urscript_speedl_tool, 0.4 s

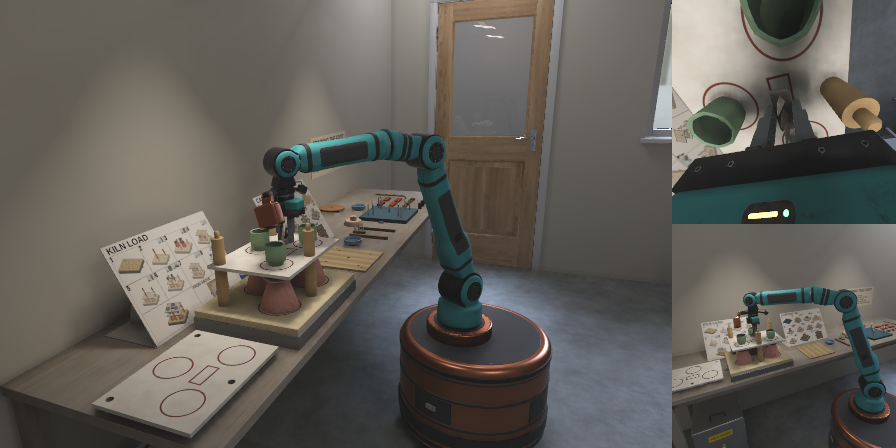R -160 418 1337, 0 100 0, 92 0 -39, 23. Base. Camera 648, -1 27 96, 100 3 0

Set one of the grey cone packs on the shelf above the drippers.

speedl(in_tool([0.003, 0.000, 0.007, 0.00, 0.00, 0.00]), a=5)
rq_move(254)
set_base([0.000, 0.000, 0.000])
